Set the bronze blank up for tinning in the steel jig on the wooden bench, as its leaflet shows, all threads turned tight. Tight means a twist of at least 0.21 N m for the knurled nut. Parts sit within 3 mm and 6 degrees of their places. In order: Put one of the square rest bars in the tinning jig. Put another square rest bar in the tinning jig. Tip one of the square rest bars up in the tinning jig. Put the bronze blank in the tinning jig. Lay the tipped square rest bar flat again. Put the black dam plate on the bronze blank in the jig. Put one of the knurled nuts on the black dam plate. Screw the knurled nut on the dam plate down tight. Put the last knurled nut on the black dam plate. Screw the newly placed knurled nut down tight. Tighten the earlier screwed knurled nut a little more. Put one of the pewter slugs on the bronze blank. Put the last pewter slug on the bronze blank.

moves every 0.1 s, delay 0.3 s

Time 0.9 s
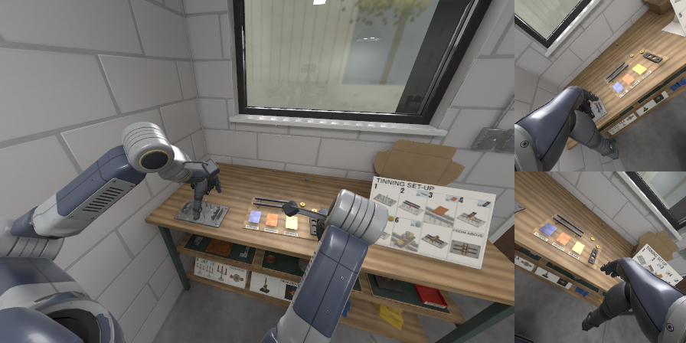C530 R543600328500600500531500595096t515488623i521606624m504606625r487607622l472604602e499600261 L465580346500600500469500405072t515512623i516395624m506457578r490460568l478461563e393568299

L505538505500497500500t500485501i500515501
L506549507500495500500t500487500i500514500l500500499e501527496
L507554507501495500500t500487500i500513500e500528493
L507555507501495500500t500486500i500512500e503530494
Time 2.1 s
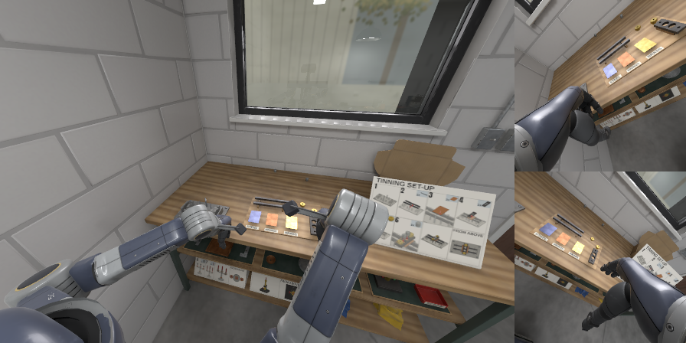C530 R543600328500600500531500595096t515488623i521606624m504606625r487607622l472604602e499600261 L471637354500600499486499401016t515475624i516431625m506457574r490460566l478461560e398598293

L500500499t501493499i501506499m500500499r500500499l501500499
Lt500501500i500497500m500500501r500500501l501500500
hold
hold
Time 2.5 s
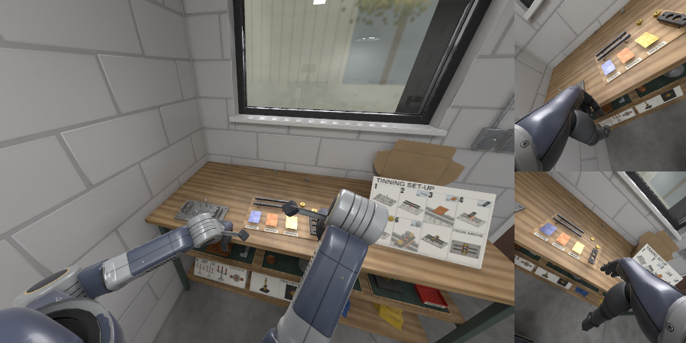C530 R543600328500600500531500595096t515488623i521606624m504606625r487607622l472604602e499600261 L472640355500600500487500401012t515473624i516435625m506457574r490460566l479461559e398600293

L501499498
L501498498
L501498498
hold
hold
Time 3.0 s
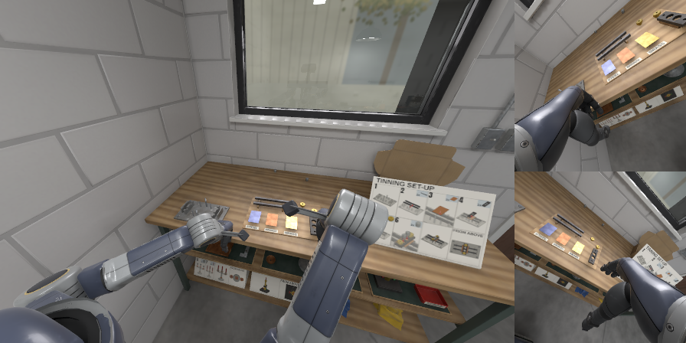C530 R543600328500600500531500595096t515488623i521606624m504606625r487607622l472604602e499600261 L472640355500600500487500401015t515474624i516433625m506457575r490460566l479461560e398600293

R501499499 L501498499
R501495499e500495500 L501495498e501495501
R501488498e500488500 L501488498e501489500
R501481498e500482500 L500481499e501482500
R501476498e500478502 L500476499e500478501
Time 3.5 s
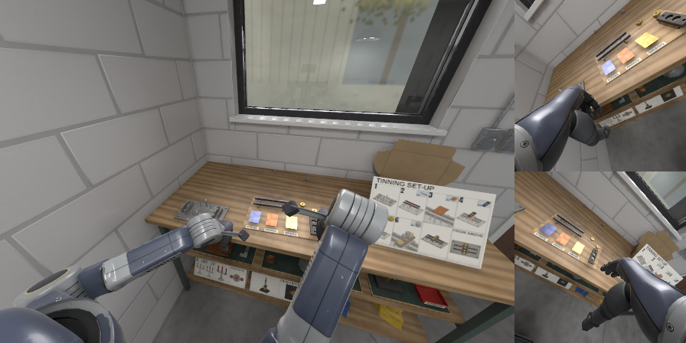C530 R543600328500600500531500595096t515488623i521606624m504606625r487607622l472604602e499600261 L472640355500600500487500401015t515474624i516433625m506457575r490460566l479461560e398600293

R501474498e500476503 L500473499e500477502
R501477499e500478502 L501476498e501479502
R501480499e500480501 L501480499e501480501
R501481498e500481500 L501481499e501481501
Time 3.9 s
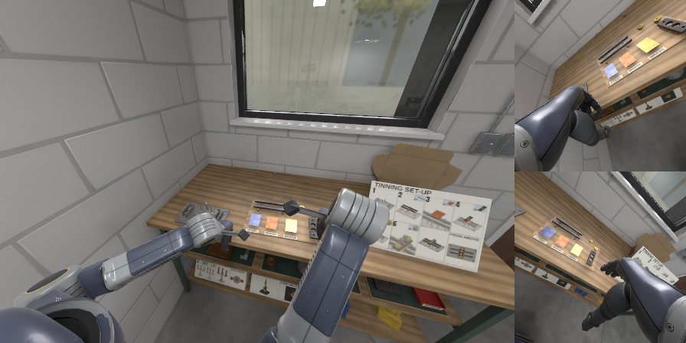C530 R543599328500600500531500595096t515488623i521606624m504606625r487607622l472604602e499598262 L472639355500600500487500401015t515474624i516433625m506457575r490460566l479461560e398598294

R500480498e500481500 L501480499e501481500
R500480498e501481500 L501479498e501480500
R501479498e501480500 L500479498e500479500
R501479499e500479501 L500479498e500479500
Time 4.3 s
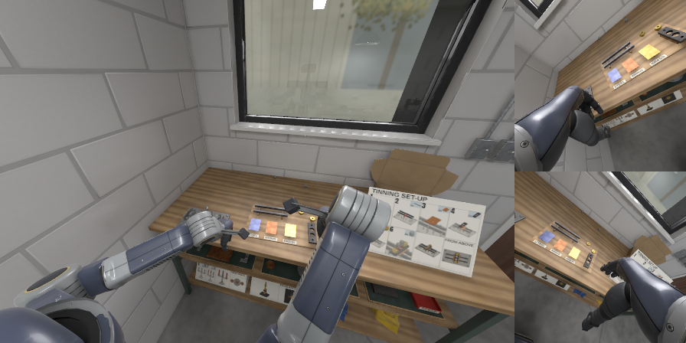C530 R543598328500600500531500595096t515488623i521606624m504606625r487607622l472604602e499598262 L472638355500600500487500401015t515474624i516433625m506457575r490460566l479461560e398598294

R501480499e500480500 L501480499e501481500
R501485498e501484497 L501485499e501482499
R501493498e501491497 L501492499
hold
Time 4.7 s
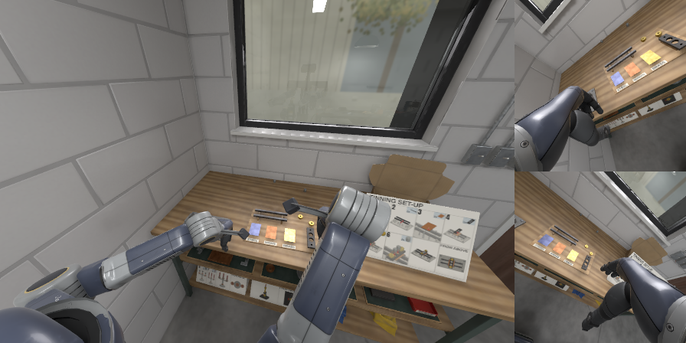C530 R543598328500600500531500595096t515488623i521606624m504606625r487607622l472604602e499598262 L472639355500600500487500401015t515474624i516433625m506457575r490460566l479461560e398598293

hold
L500499499
hold
hold
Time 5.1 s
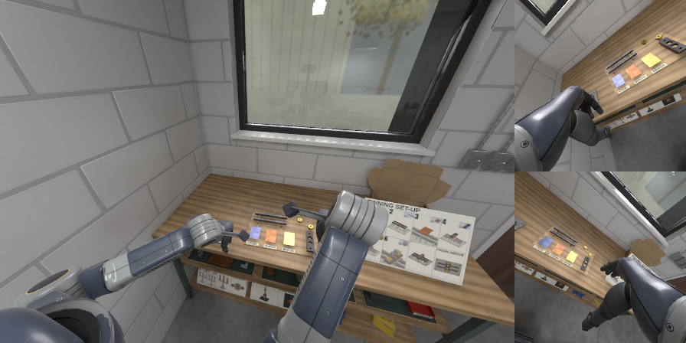C530 R543601328500600500531500595096t515488623i521606624m504606625r487607622l472604602e499600261 L472641355500600500487500401015t515474624i516433625m506457575r490460566l479461560e398600293

B503502498
B510505494
B520510488
B529515483
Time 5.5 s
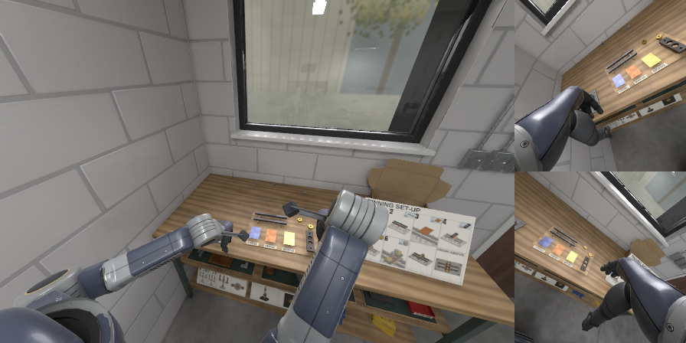C530 R543600328500600500531500595096t515488623i521606624m504606625r487607622l472604602e499600261 L472641355500600500487500401015t515474624i516433625m506457575r490460566l479461560e398600293

B537519478
B543522474
B548525471
B552526470
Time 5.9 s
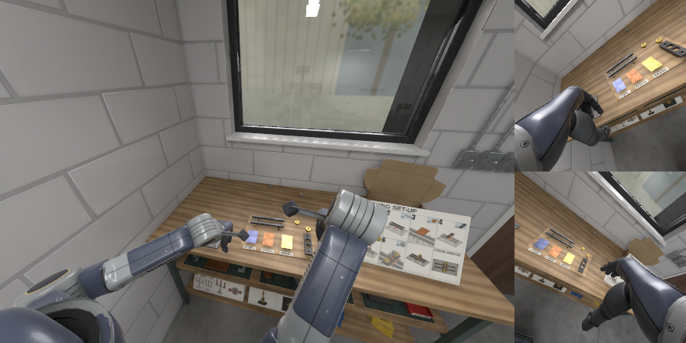C530 R543600329500600500531500595096t515488623i521606624m504606625r487607622l472604602e499600266 L472640356500600500487500401015t515474624i516433625m506457575r490460566l479461560e399600298

B553526469
B553526468
B551526469
B548524471
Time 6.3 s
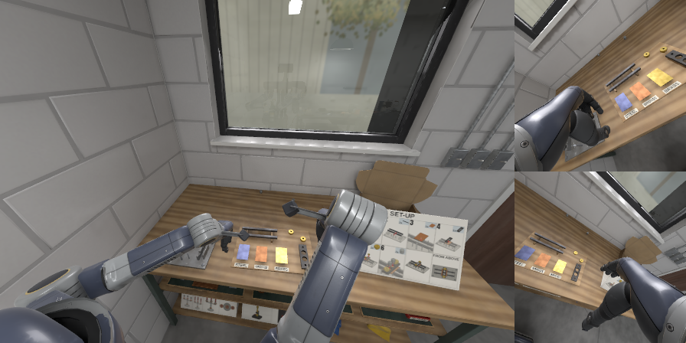C530 R543600328500600500531500595096t515488623i521606624m504606625r487607622l472604602e500600265 L472641355500600500487500401015t515474624i516433625m506457575r490460566l479461560e399600298

B543521474
B536518479
B528515483
B519510488
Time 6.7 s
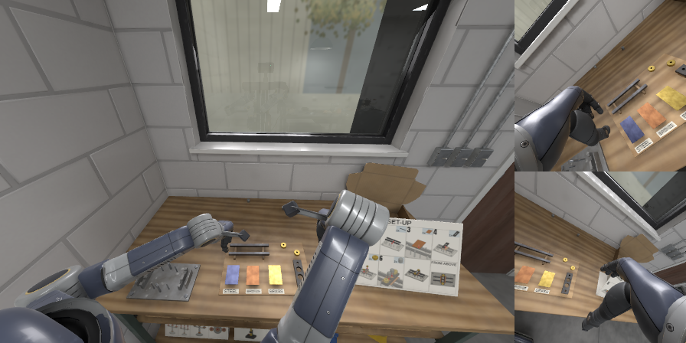C530 R543600327500600499531500595096t515488623i521606624m504606625r487607622l472604602e499600262 L472641354500600500487500401015t515474624i516433625m506457575r490460566l479461560e399600295

B510505494
hold
L501498496
hold
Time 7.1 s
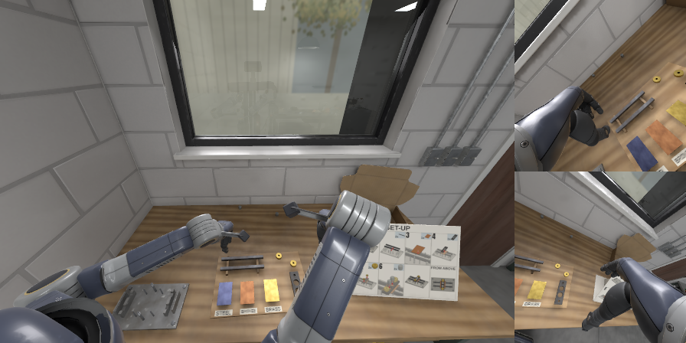C530 R543600327500600499531500595096t515488623i521606624m504606625r487607622l472604602e499600259 L472641354500600500487500401015t515474624i516433625m506457575r490460566l479461560e399600291

hold
hold
hold
hold
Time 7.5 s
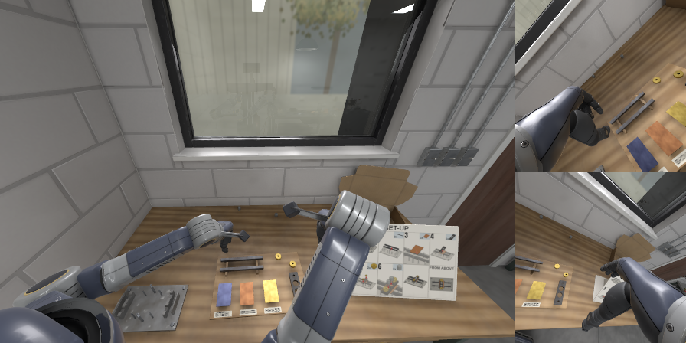C530 R543600327500600500531500595096t515488623i521606624m504606625r487607622l472604602e499600262 L472640355500600500487500401015t515474624i516433625m506457575r490460566l479461560e398600293

hold
hold
hold
L503512502500498500500
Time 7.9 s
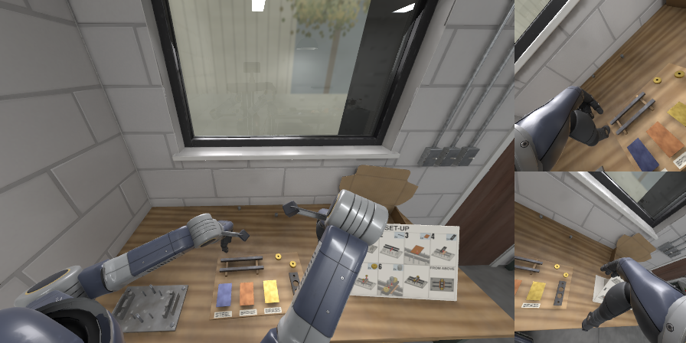C530 R543600328500600499531500595096t515488623i521606624m504606625r487607622l472604602e499600261 L472641355500600500487500401015t515474624i516433625m506457575r490460566l479461560e398600292

L507527507500495500500
L510539510500493500500
L511545511500491500500e519521504
L510545510501491500500e520519504
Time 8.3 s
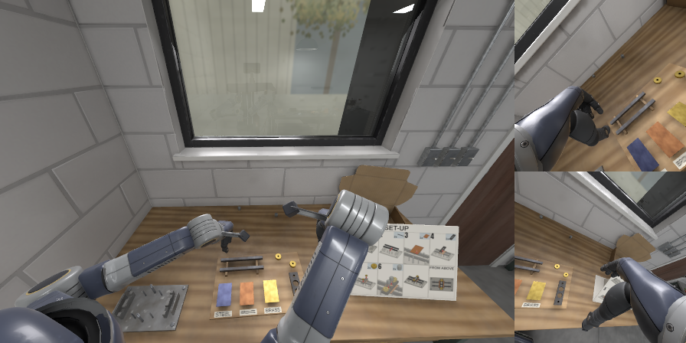C530 R543600328500600500531500595096t515488623i521606624m504606625r487607622l472604602e499600261 L472643355500600500489500401015t515474624i516433625m506457575r490460566l479461560e399601293

L509541509501492500500e520518503
L507529506500494500500
L504517503
L502507501501499500500
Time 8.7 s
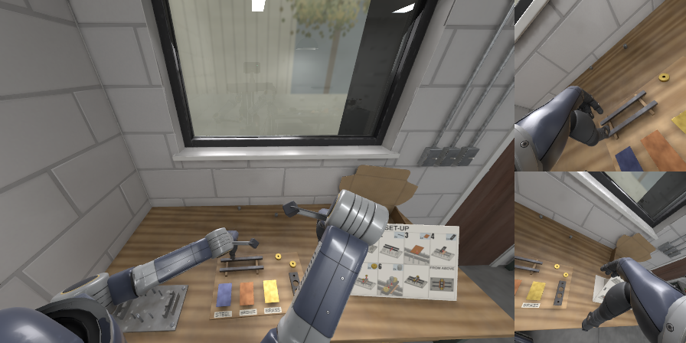C530 R543600328500600500531500595096t515488623i521606624m504606625r487607622l472604602e499600261 L477664361500600500502500400015t515474624i516433625m506457575r490460566l479461560e410612295

hold
L501499498
hold
L501502499
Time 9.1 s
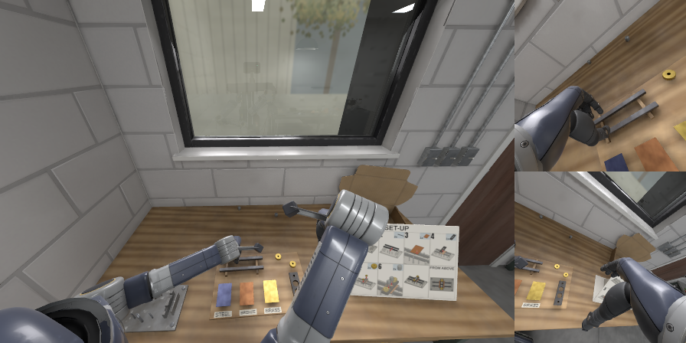C530 R543600328500600500531500595096t515488623i521606624m504606625r487607622l472604602e499600261 L478671363500600500507500400015t515474624i516433625m506457575r490460566l479461560e412614295

L501514498
L501528498
L500538498500499500500e509511495
L501541497e510510496
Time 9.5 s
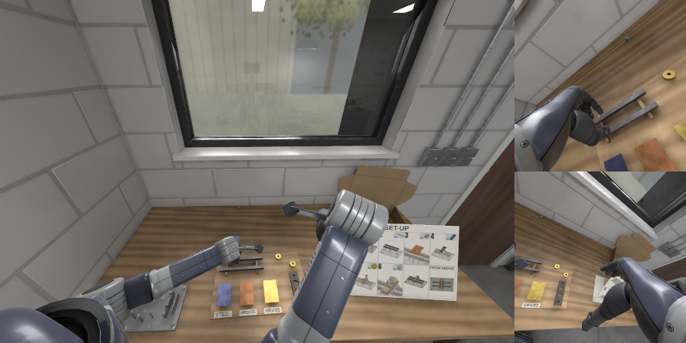C530 R543600328500600500531500595096t515488623i521606624m504606625r487607622l472604602e499600261 L478672363500600500506500400015t515474624i516433625m506457575r490460566l479461560e413615294

L501532498
L501520499
L500509498
hold
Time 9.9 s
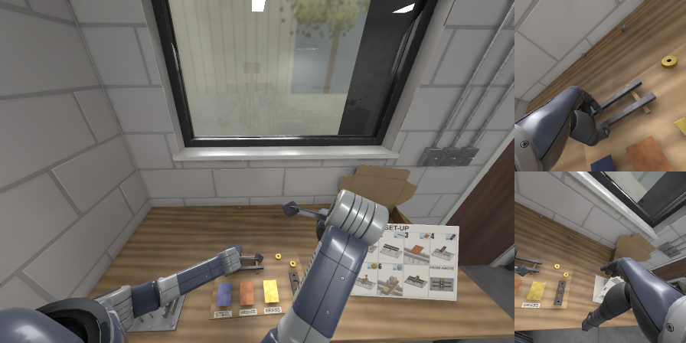C530 R543600328500600500531500595096t515488623i521606624m504606625r487607622l472604602e499600261 L479689362500600499507499400015t515474624i516433625m506457575r490460566l479461560e417620292

hold
hold
Lt500497500i500502500
Lt500496500i500503500
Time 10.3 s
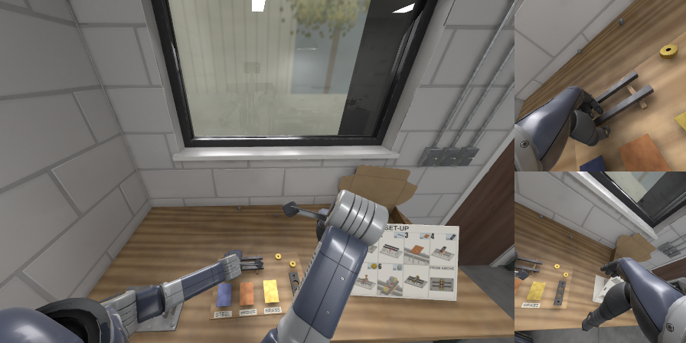C530 R543600328500600500531500595096t515488623i521606624m504606625r487607622l472604602e499600261 L478693362500600500507500400015t515474624i516433625m506457575r490460566l479461560e417621291

hold
Lt500497500i500503500
Lt500497500i500503500
Li500503500
Lt500497500i500503500
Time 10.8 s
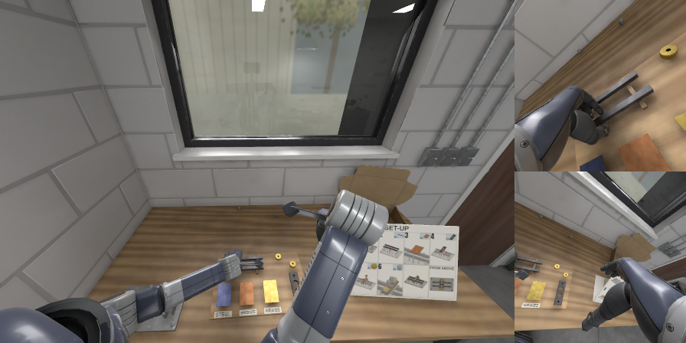C530 R543600328500600500531500595096t515488623i521606624m504606625r487607622l472604602e499600261 L478693362500600500507500400010t515470624i516435625m506457575r490460566l479461560e417621291

Lt500497500i500504500
Lt500497500
Lt500497500i499500500
Lt500497500i500499500
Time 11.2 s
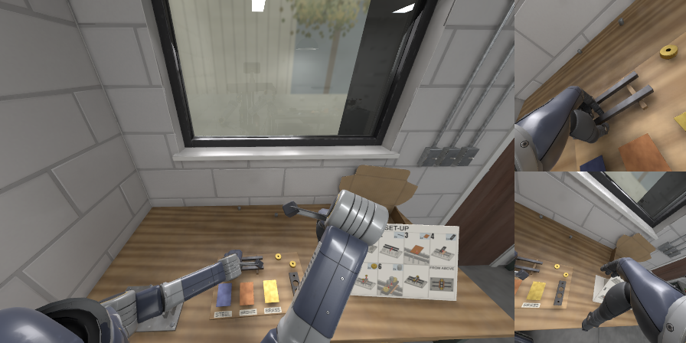C530 R543600328500600500531500595096t515488623i521606624m504606625r487607622l472604602e499600261 L478693362500600500507500400005t515467624i516438625m506457575r490460566l479461560e417621291

Lt499501500i500501500
Lt501490496i502512496m500500498r500500498l500500499
Lt502479492i504523491m500500497r500500497l500500497
L501497499t503472487i505529486m500500497
L501484499m500500497r500500497
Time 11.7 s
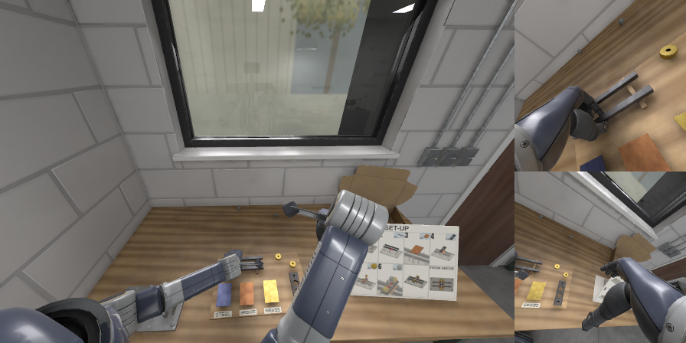C530 R543600328500600500531500595096t515488623i521606624m504606625r487607622l472604602e499600261 L478693362500600500507500400002t515465624i516440625m506457574r490460566l479461559e417621291

L500468499i505528486m500500497r500500497l501499498e491491505
L495455497m500500497l501499498e485486505
L488451494t505474488m500500497r500500497l501499498e480483501
L472464489m500500497r500500497l500500498e472484487
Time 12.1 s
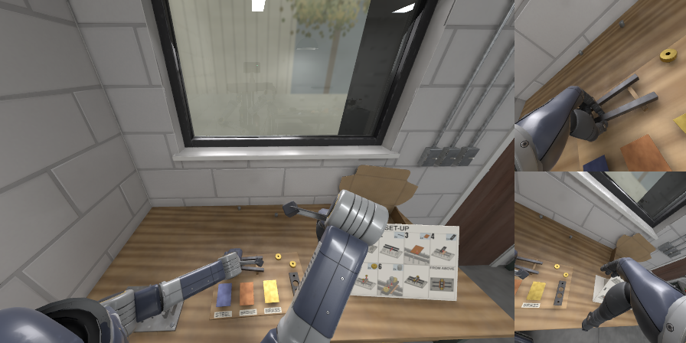C530 R543600328500600500531500595096t515488623i521606624m504606625r487607622l472604602e499600261 L478686362500600500507500400000t514463623i517442625m506456570r490460562l479461556e415619292

L456481484500501500500e466485471
L448492482m500500497r500499497l500500498e464484463
L446497481500501501500e467481461
L447499481e470478461
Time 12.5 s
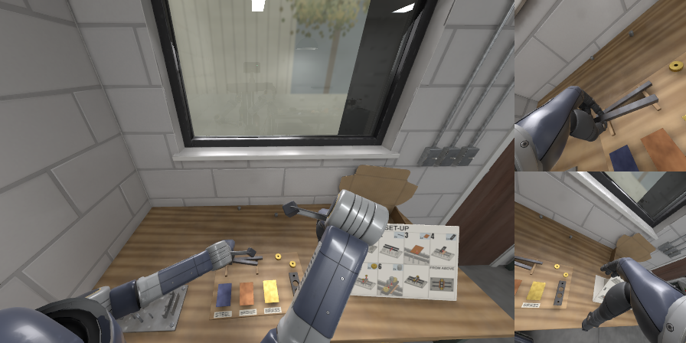C530 R543600328500600500531500595096t515488623i521606624m504606625r487607622l472604602e499600261 L466671358500600500507500400000t514463623i516442625m506456567r490460559l479460554e403613285

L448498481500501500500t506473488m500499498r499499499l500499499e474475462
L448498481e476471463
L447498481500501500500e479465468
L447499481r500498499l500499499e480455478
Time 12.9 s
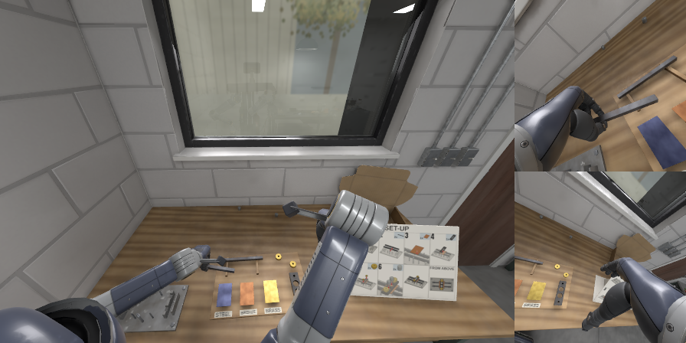C530 R543600328500600500531500595096t515488623i521606624m504606625r487607622l472604602e499600261 L443671350500600501505501400000t514463623i516442625m507456564r490459557l479459552e390603267

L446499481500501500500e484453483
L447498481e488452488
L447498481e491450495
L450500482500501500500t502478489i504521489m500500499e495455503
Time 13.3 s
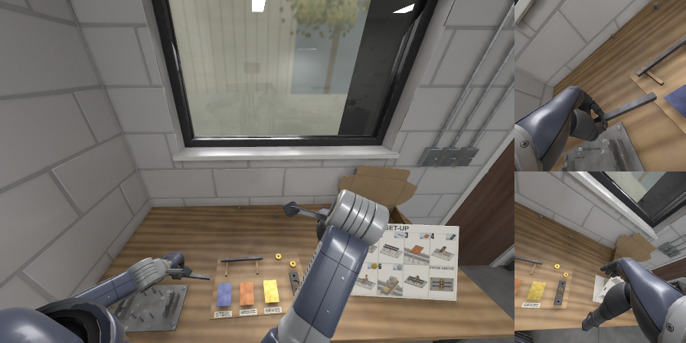C530 R543600328500600500531500595096t515488623i521606624m504606625r487607622l472604602e499600261 L419671342500600501504501400000t515463623i516442625m507455563r490457556l478458551e382585255

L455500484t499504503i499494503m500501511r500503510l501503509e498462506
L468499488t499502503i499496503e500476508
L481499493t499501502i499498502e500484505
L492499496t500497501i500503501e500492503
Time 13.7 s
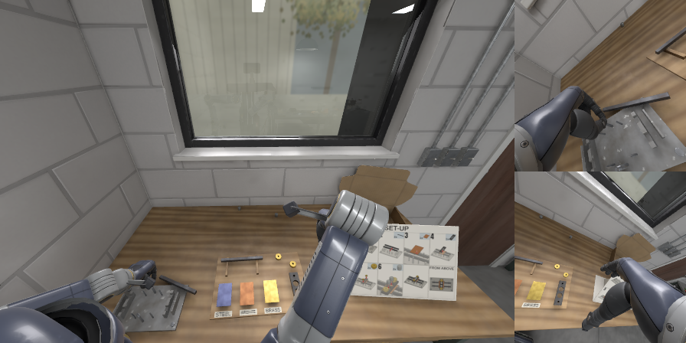C530 R544601328500600500531500595096t515488623i521606624m504606625r487607622l472604602e500600261 L396671335500600501503501400000t516458622i517448623m507456565r490458558l478459552e379566255

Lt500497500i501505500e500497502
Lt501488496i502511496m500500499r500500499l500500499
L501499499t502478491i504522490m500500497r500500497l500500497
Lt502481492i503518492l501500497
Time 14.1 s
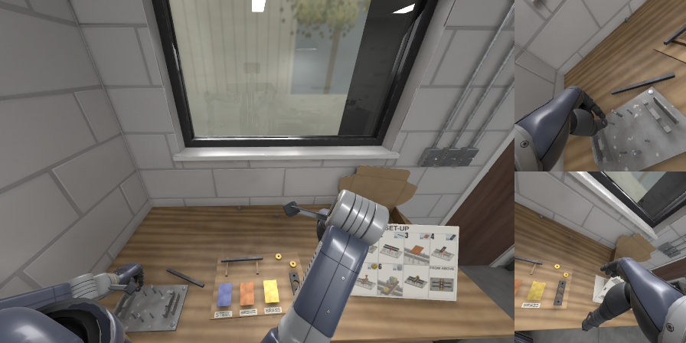C530 R544600328500600500531500595096t515488623i521606624m504606625r487607622l472604602e500600261 L391671333500600501503501400000t515459625i516446626m507456574r490460566l479461560e379562256

L505499503500502500500t502484493i503515493
L516499514500507500500t502496497i501505497m500501500r500500501l501500500
L528499525500512500500t501512500i498490500m500500502r500500502l500500502
L537500535500516500500t500519500i497484501m500500503
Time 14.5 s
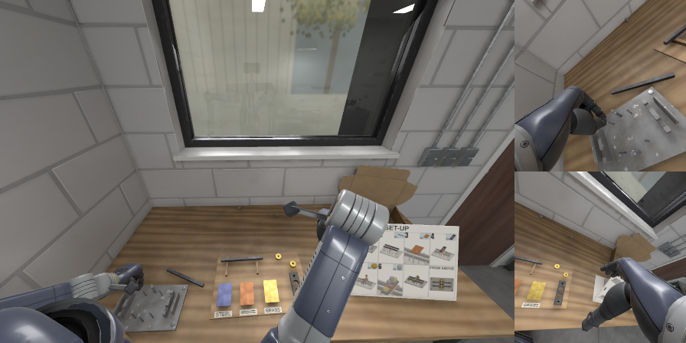C530 R544600328500600500531500595096t515488623i521606624m504606625r487607622l472604602e500600261 L391671333500600501502501400000t514456624i518448626m507456571r490460563l479461557e379562256

L542502540500519500500i499485501r500500502
L541506539500518500500i498491500l500500501
L533511530500514500500
L518515514500508500500i498500500
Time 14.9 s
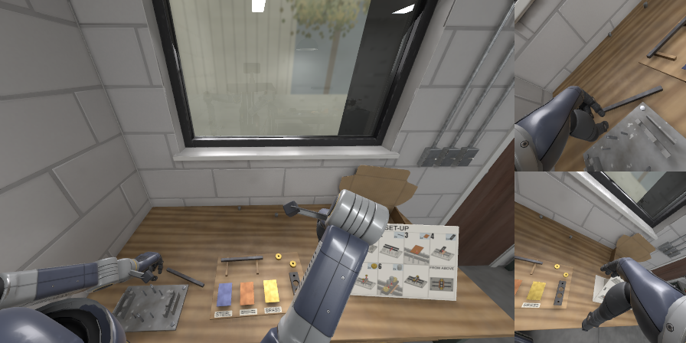C530 R544600328500600500531500595096t515488623i521606624m504606625r487607622l472604602e500600261 L407671349500600500478500402011t515471624i517434626m507456574r490460565l479461559e383559278

L505515502
L500508497t500499501
hold
hold
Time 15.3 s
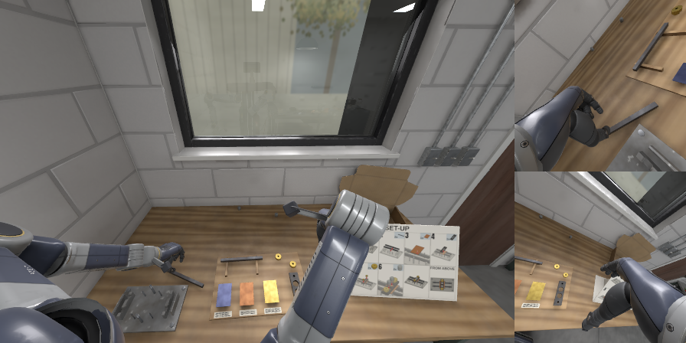C530 R543600327500600500531500595096t515488623i521606624m504606625r487607622l472604602e499600261 L415678357500600500465500406016t515475624i515431626m507456574r490460566l479461559e388563291

hold
hold
L500513499
L500527499
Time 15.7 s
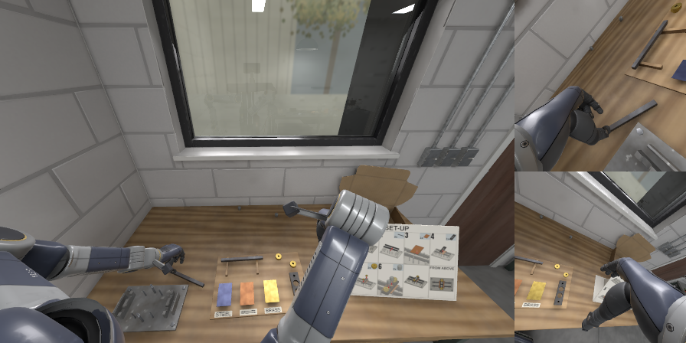C530 R544600328500600500531500595096t515488623i521606624m504606625r487607622l472604602e499600261 L415678357500600500465500406015t515474625i515432626m507456574r490460566l479461559e388564291

L501533499
L500531499
L500524499
L501516499
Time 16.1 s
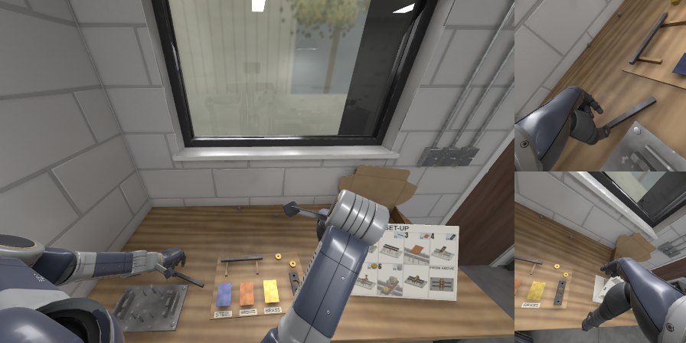C530 R543600328500600500531500595096t515488623i521606624m504606625r487607622l472604602e499600261 L415688357501600500465500406015t515474625i515432626m507456574r490460566l479461559e389574292

L501507499
hold
hold
hold
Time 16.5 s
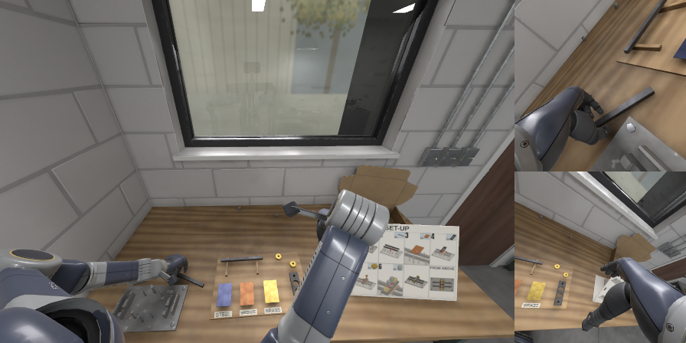C530 R544600328500600500531500595096t515488623i521606624m504606625r487607622l472604602e499600261 L415696357500600500465500406015t515474625i515432626m507456574r490460566l479461559e390581292

Lt500495500i501506500
Lt500494500
Li501507500
Lt500495500i501507500
Lt500495500i500507500
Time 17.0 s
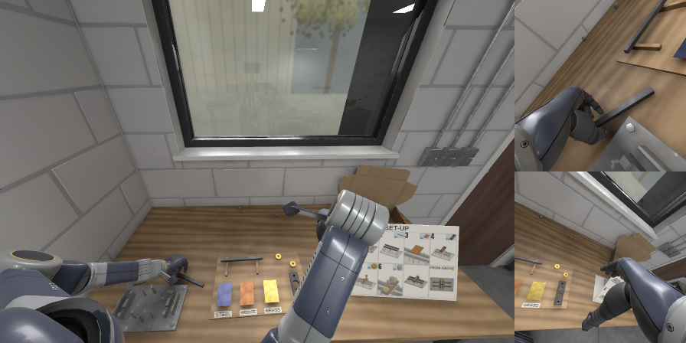C530 R543600328500600500531500595096t515488623i521606624m504606625r487607622l472604602e499600261 L415696357500600500465500406012t515472625i515434626m507456574r490460566l479461559e390581292

Lt500495500i501508500
Lt500500499i501508499
Lt500493498i501509497
Lt502482494i503520492m500500497r500499498l500500498
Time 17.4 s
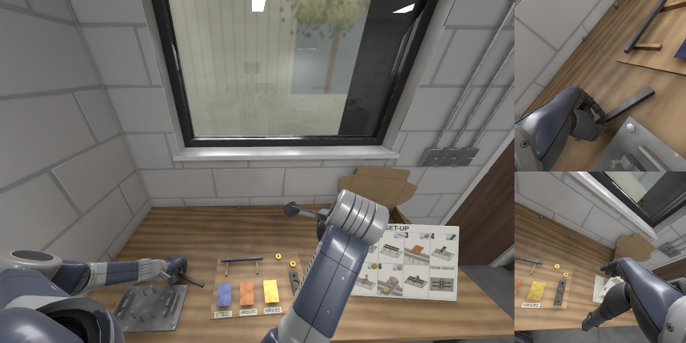C530 R543600328500600500531500595096t515488623i521606624m504606625r487607622l472604602e499600261 L415696357500600500465500406003t515467625i516441627m507456574r490460566l479461559e390581292

Lt503470488i505527486r500500497
Lt504468486i506529485m500500497l501500497
Lt504468486i506530485m500500497r500500497
Lm500500497r500500497l501499497
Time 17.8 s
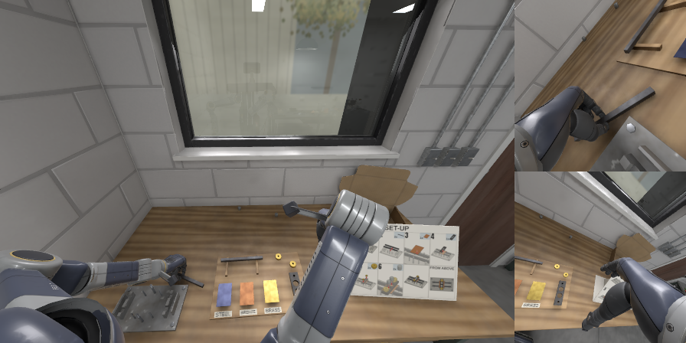C530 R543600328500600500531500595096t515488623i521606624m504606625r487607622l472604602e499600261 L415696357500600500465500406001t515466625i516444626m507456573r490460565l479461559e390581292

Lm500500497
Li506530484m500500497r500500497l500500498
L501497499m500500497l500500498
L501487499
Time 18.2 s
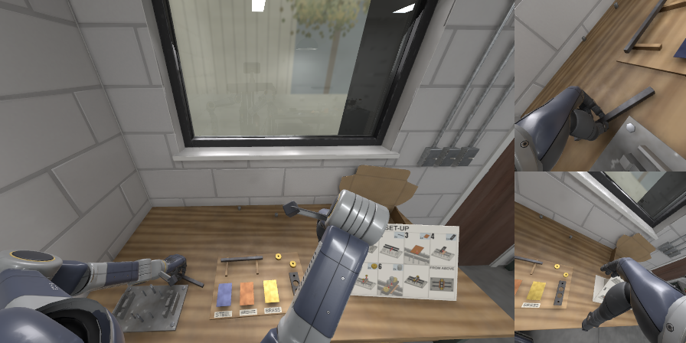C530 R543600328500600500531500595096t515488623i521606624m504606625r487607622l472604602e499600261 L415696357500600500465500406000t515465625i516444626m507456569r490460561l479460555e390581292

L501474499t503469486m500500497r500499498l500499498
L500467498
L501464498
L502464499m500499498r499499499l500499499
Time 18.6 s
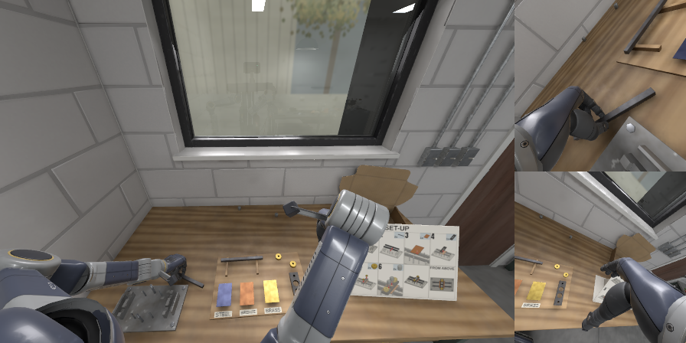C530 R544600328500600500531500595096t515488623i521606624m504606625r487607622l472604602e500600261 L415693357500600500465500406000t515465625i516444626m507456566r490460559l479460553e389576291

L501466499
L501473499
L501480498t507469486r500499499
L501488498
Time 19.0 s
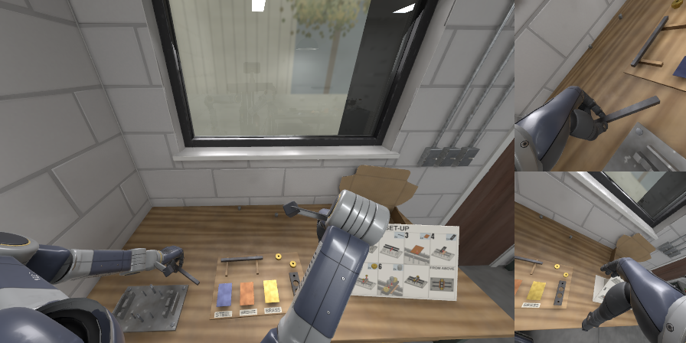C530 R544600328500600500531500595096t515488623i521606624m504606625r487607622l472604602e499600261 L415678357500600500465500406000t513465624i516444626m507455563r490459557l478459552e388562291

hold
hold
Lt509469486i506530485r500499499
L500498498500499500500
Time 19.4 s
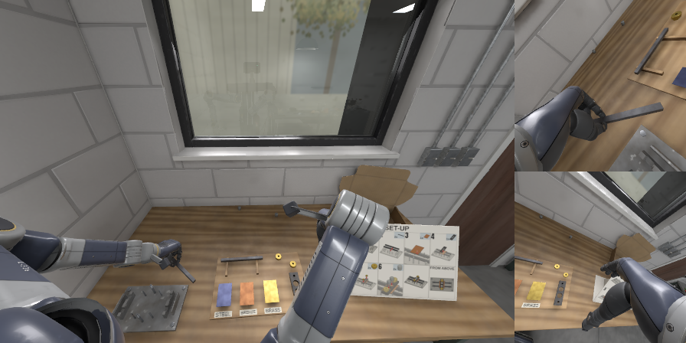C530 R544600328500600500531500595096t515488623i521606624m504606625r487607622l472604602e499600261 L415671357500600500465500406000t512465624i516444626m507455563r490458556l478459551e389556291

L493498491499494499500
L485498484499489498500
L480498480499487497500
L480499479499486497500
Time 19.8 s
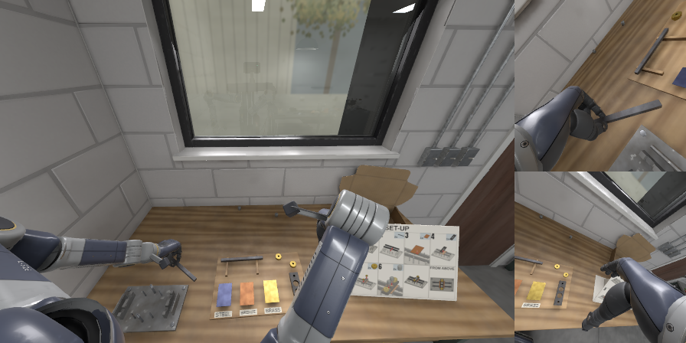C530 R544600328500600500531500595096t515488623i521606624m504606625r487607622l472604602e499600261 L415671356500600500467500406000t514465624i516444626m507455563r490457556l478459551e388556289

L480499479499486497500
L480498480498486497500
L481498480499486497500
L481498480499486497500
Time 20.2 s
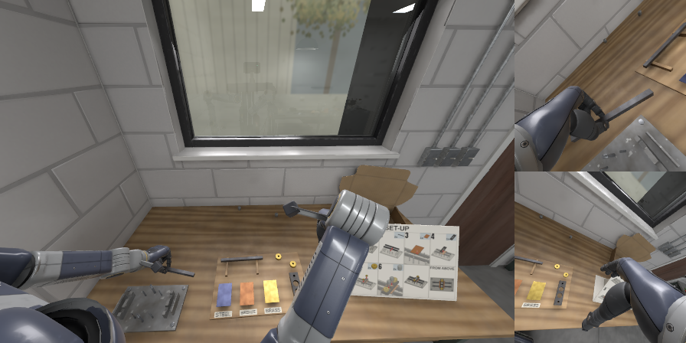C530 R544600328500600500531500595096t515488623i521606624m504606625r487607622l472604602e500600261 L406671348505600499487499401000t517465625i516443626m507455563r490457556l478459551e383558277

L481498479499486497500
L480499480500486497500
L484499483500488497500t503470486
L488498486500491498500
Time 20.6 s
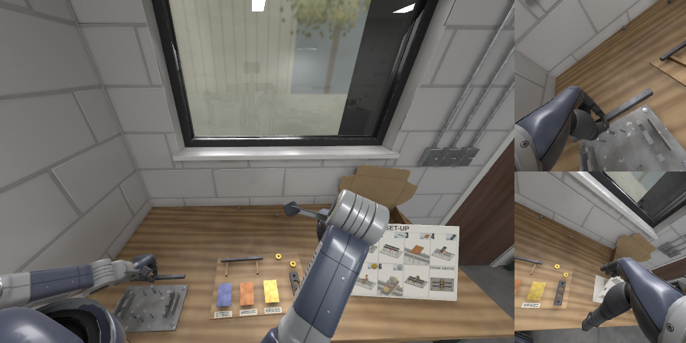C530 R544600328500600500531500595096t515488623i521606624m504606625r487607622l472604602e500600261 L398671341509600498506498400000t517465625i516443626m507455563r490457556l478459551e380559268

L494498492500495499500
hold
hold
hold
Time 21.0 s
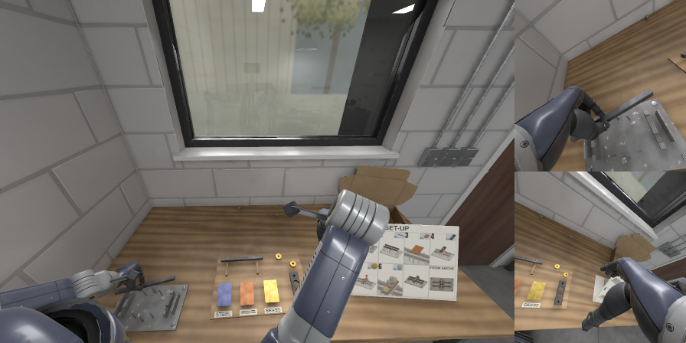C530 R544600328500600500531500595096t515488623i521606624m504606625r487607622l472604602e500600261 L391671334514599500525497403000t516464624i516443626m507455563r490457556l478459551e380561257

L501500498501503500500
L501501498501505501500
L501503498501507501500
L501504499501510501500
